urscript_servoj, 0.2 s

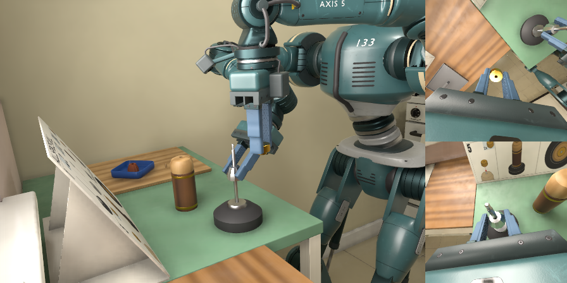R joints 97 7 -108 96 46 -74 -80, 547 42 972, 74 4 -68, 5 -100 0, 34. L joints 112 21 -115 48 117 -92 142, 609 217 1085, 0 -1 -100, -88 -47 0, 26. Torso joints 394. Base. Camera 966 655 1247, -50 -83 -26, -84 53 -9
servoj([1.6999, 0.1296, -1.8906, 1.6825, 0.7997, -1.2839, -1.3986]) # right
rq_move(175) # right
servoj([1.9611, 0.3611, -2.0112, 0.8445, 2.0428, -1.5997, 2.4697]) # left
rq_move(194) # left
set_torso([0.394])
set_base([0.000, 0.000, 0.0000])

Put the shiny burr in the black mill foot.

servoj([1.6630, 0.1094, -1.9498, 1.6603, 0.7490, -1.2477, -1.3460]) # right
rq_move(208) # right
servoj([1.9651, 0.3590, -2.0100, 0.8396, 2.0442, -1.6060, 2.4680]) # left
rq_move(228) # left
set_torso([0.392])
set_base([0.000, 0.000, -0.0001])
